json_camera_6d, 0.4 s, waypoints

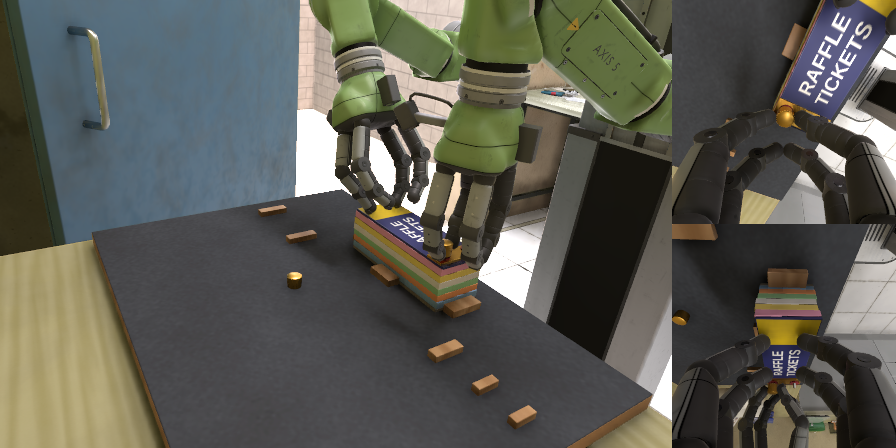R 67 -33 625, 23 97 -1, 83 -20 52, 24, tips 18 -20 147, 18 20 146, -18 20 147, -18 -20 147. L 129 24 520, -6 90 43, 58 -32 75, 15, tips 18 16 147, 18 -15 147, -18 -8 147, -18 7 147. Base. Camera 1235, 6 -90 -43
{"right": {"position": [0.067, -0.033, 0.625], "rotation": [-0.508, 0.127, 0.852, 0.829, -0.197, 0.524], "gripper": 0.024, "thumb": [0.018, -0.020, 0.147], "index": [0.018, 0.020, 0.146], "middle": [-0.018, 0.020, 0.147], "ring": [-0.018, -0.020, 0.147]}, "left": {"position": [0.129, 0.024, 0.520], "rotation": [-0.811, -0.294, 0.506, 0.582, -0.321, 0.747], "gripper": 0.015, "thumb": [0.018, 0.016, 0.147], "index": [0.018, -0.015, 0.147], "middle": [-0.018, -0.008, 0.147], "ring": [-0.018, 0.007, 0.147]}, "base": [0.000, 0.000, 0.000]}

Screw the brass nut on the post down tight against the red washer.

{"right": {"position": [0.068, -0.028, 0.628], "rotation": [-0.507, 0.128, 0.852, 0.828, -0.201, 0.523], "gripper": 0.031, "thumb": [0.019, -0.021, 0.147], "index": [0.018, 0.025, 0.148], "middle": [-0.018, 0.020, 0.147], "ring": [-0.018, -0.020, 0.147]}, "left": {"position": [0.126, 0.026, 0.518], "rotation": [-0.709, -0.341, 0.617, 0.703, -0.272, 0.657], "gripper": 0.000, "thumb": [0.018, 0.002, 0.142], "index": [0.018, 0.003, 0.140], "middle": [-0.018, 0.008, 0.139], "ring": [-0.018, -0.009, 0.139]}, "base": [0.000, 0.000, 0.000]}
